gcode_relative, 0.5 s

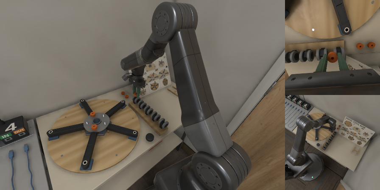R 635 10 120, 0 -1 -100, 97 24 0, 29. Base. Camera 14 311 641, 69 -39 -61, -43 -90 9

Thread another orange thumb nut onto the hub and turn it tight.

G91 G1 X-27.8 Y127.2 Z2.9 A0.4 B0.0 C48.3 S14.8
